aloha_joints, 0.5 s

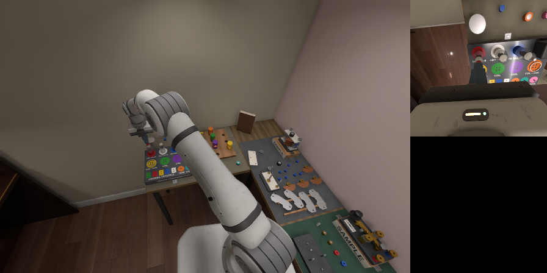R joints -35 57 65 0 58 28, 626 392 866, 0 0 -100, 12 -99 0, 0. Torso joints 496. Base. Camera 3 141 1528, 68 -8 -73, -11 -99 0
[-0.607, 0.991, 1.141, -0.003, 1.011, 0.484, 0.00, 0.496, 0.000, 0.000, 0.000]

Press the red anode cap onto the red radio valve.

[-0.607, 1.023, 1.144, -0.003, 0.979, 0.484, 0.00, 0.496, 0.000, 0.000, 0.000]
